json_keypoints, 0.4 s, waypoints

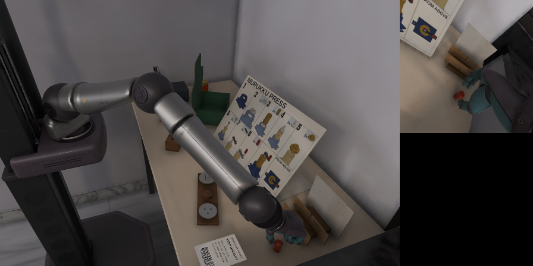R 568 -489 56, 0 0 -100, 100 1 0, 35, tips 15 22 124, 24 72 126, 6 72 125, -10 40 66, -22 39 59. Base. Camera 213 -826 731, 27 76 -59, 94 -33 1
{"arm": {"points": [568.4, -489.6, 175.6, 540.6, -489.6, 55.7, 595.3, -488.9, 55.5], "thumb": [15.1, 21.9, 124.2], "index": [23.8, 71.8, 125.5], "middle": [6.0, 71.5, 125.5], "ring": [-10.0, 40.0, 65.7], "little": [-21.6, 39.1, 59.5]}, "base": [0.0, 0.0, 0.000]}

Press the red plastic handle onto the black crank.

{"arm": {"points": [568.0, -489.8, 154.3, 540.9, -490.8, 34.3, 595.1, -489.9, 34.3], "thumb": [15.5, 22.3, 124.2], "index": [23.9, 71.3, 125.5], "middle": [6.0, 71.1, 125.4], "ring": [-10.1, 40.7, 65.0], "little": [-21.2, 38.4, 58.9]}, "base": [-0.6, -0.4, 0.000]}
